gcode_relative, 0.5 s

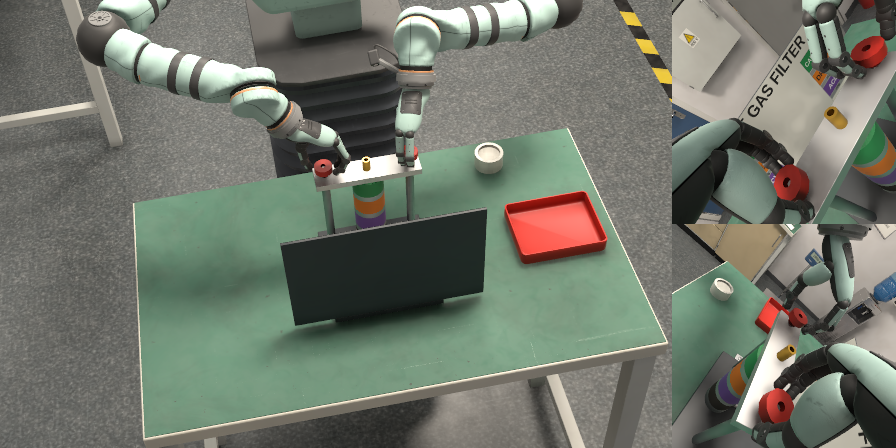R 477 -81 227, 0 -2 -100, 24 97 -2, 35, tips 14 16 104, 19 64 105, 3 63 105. L 477 68 227, -1 0 -100, -95 30 1, 35, tips 12 -16 104, 18 -64 105, 4 -64 105. Base. Camera 1727 -169 1479, -66 5 -75, 17 98 -8

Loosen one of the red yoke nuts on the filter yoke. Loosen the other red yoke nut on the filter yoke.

T1 G91 G1 X1.2 Y1.5 Z-0.9 A0.2 B-0.3 C-59.2 S37.1
T1 M100 (index) -1.0 -0.5 0.0
T2 G91 G1 X0.6 Y1.3 Z0.1 A0.4 B0.0 C-59.3 S37.3
T2 M100 (index) -1.0 0.9 0.0
